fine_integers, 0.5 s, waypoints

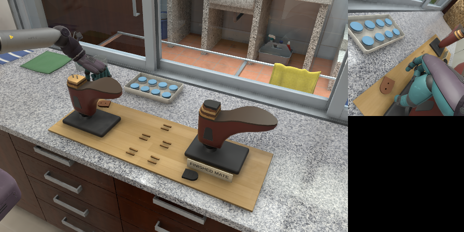R 685 -27 118, -1 0 -100, 23 -97 0, 44, tips 15 6 124, 15 87 125, 6 43 74, -10 40 66, -21 39 59. Base. Camera -237 -674 785, 75 26 -61, 33 -94 0
68476,-2675,11783,31174,3591,-192,4403,1522,597,12426,1524,8678,12531,602,4322,7382,-1015,4007,6579,-2125,3922,5912,0,0,0

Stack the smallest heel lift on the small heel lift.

69243,-2727,2248,31010,4012,18,4402,1520,648,12428,1526,8697,12531,604,4333,7308,-1002,4004,6569,-2132,3937,5997,-7,-18,-1
